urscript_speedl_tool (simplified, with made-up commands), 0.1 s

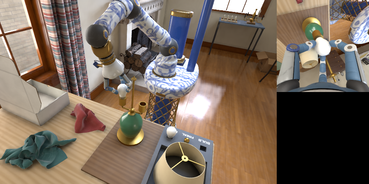R -43 411 605, 33 93 18, 82 -37 42, 41, tips 0 -29 146, 24 14 146, -25 14 146. Base. Camera 704, 4 58 82, 100 -7 0

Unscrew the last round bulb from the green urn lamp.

speedl(in_tool([0.004, 0.003, -0.003, -0.01, 0.00, 0.02]), a=5)
rq_move(207)
set_thumb([0.000, -0.024, 0.006])
set_index([0.037, 0.020, 0.015])
set_middle([-0.032, 0.020, 0.013])
set_base([0.000, 0.000, 0.00])
